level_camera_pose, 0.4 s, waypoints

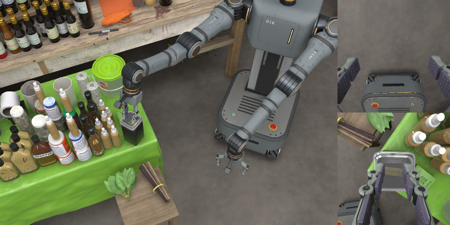R -194 1286 895, -14 97 -21, -84 0 54, 31. L 245 1581 806, 0 100 0, -92 0 40, 106. Camera 2056, -2 81 58, 100 3 0
R451822474486597479416500554031 L561895451500600500408500540106

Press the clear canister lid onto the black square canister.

R453815475487597481416499554070 L561896451500600500408500540106
